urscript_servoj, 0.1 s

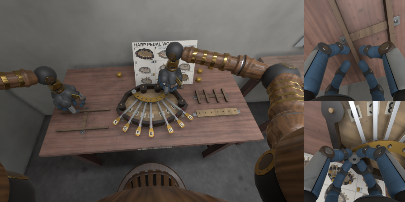R joints 44 72 -98 109 70 -89 0, 622 -146 114, 0 0 -100, 41 91 0, 22, tips 0 -20 179, 21 0 179, 0 21 179, -21 0 178. L joints 70 94 -121 114 -100 59 -110, 553 422 78, 0 -1 -100, -91 -41 0, 38, tips 0 29 179, 29 0 179, -1 -29 178, -28 0 179. Torso joints 408. Base. Head -4 58. Camera 106 -4 818, 52 -4 -85, -8 -100 0
servoj([0.7760, 1.2536, -1.7040, 1.8951, 1.2280, -1.5451, -0.0036]) # right
rq_move(227) # right
set_thumb([0.000, -0.020, 0.179]) # right
set_index([0.021, 0.000, 0.179]) # right
set_middle([0.000, 0.021, 0.179]) # right
set_ring([-0.021, 0.000, 0.178]) # right
servoj([1.2130, 1.6386, -2.1129, 1.9829, -1.7393, 1.0381, -1.9214]) # left
rq_move(206) # left
set_thumb([0.000, 0.029, 0.179]) # left
set_index([0.029, 0.000, 0.179]) # left
set_middle([-0.001, -0.029, 0.178]) # left
set_ring([-0.028, 0.000, 0.179]) # left
set_torso([0.408])
set_base([0.000, 0.000, 0.0000])
set_head([-0.0765, 1.0134])

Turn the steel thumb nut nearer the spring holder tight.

servoj([0.7817, 1.2061, -1.6664, 1.8964, 1.1942, -1.5950, 0.3980]) # right
rq_move(246) # right
set_thumb([0.000, -0.011, 0.174]) # right
set_index([0.007, 0.000, 0.172]) # right
set_middle([0.000, 0.008, 0.172]) # right
set_ring([-0.009, -0.001, 0.172]) # right
set_thumb([0.000, 0.028, 0.179]) # left
set_index([0.028, -0.001, 0.179]) # left
set_middle([0.000, -0.029, 0.178]) # left
set_ring([-0.028, 0.001, 0.178]) # left
set_base([0.000, 0.000, 0.0004])
